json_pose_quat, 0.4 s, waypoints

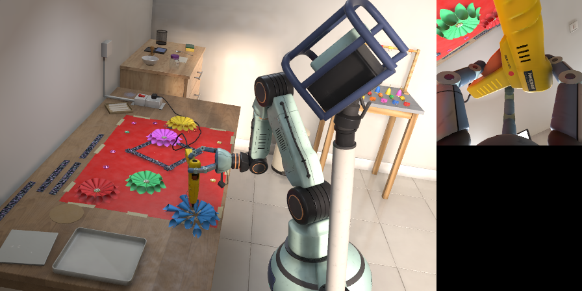R 377 -268 929, 98 17 -7, -3 51 86, 72, tips 0 -53 146, 60 31 147, -11 6 145. Base. Camera 218 1137 1722, 4 -89 -45, -99 -11 13
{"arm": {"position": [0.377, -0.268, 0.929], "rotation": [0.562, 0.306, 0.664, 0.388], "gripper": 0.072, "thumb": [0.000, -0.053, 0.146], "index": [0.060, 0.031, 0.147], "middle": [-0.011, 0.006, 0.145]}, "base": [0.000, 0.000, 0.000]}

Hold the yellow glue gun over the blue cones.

{"arm": {"position": [0.377, -0.271, 0.930], "rotation": [0.568, 0.308, 0.658, 0.387], "gripper": 0.055, "thumb": [0.000, -0.021, 0.139], "index": [0.029, 0.013, 0.146], "middle": [0.008, -0.011, 0.129]}}
